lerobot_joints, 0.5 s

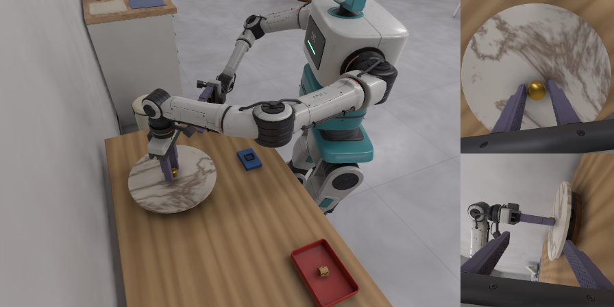R joints 67 36 -105 91 -129 -29 -74, 516 56 119, 34 94 0, 0 0 -100, 100. L joints 88 33 -95 61 -88 84 -165, 595 270 71, 0 0 -100, 22 97 0, 41. Torso joints 396. Base. Camera 423 869 746, -1 -71 -71, -100 2 0
{"right_j1.pos": 66.6, "right_j2.pos": 36.5, "right_j3.pos": -104.6, "right_j4.pos": 90.5, "right_j5.pos": -129.0, "right_j6.pos": -28.6, "right_j7.pos": -74.4, "right_grip.pos": 78, "left_j1.pos": 88.3, "left_j2.pos": 32.7, "left_j3.pos": -95.0, "left_j4.pos": 60.5, "left_j5.pos": -88.3, "left_j6.pos": 84.0, "left_j7.pos": -165.1, "left_grip.pos": 32, "t1.pos": 395.7, "forward.pos": 0.0, "left.pos": 0.0, "turn_left.pos": 0.0}

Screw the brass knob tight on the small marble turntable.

{"right_j1.pos": 66.6, "right_j2.pos": 36.5, "right_j3.pos": -104.6, "right_j4.pos": 90.5, "right_j5.pos": -129.0, "right_j6.pos": -28.6, "right_j7.pos": -74.4, "right_grip.pos": 78, "left_j1.pos": 88.3, "left_j2.pos": 32.7, "left_j3.pos": -95.0, "left_j4.pos": 60.7, "left_j5.pos": -88.4, "left_j6.pos": 84.0, "left_j7.pos": -151.3, "left_grip.pos": 32, "t1.pos": 395.7, "forward.pos": -0.1, "left.pos": 0.0, "turn_left.pos": 0.0}
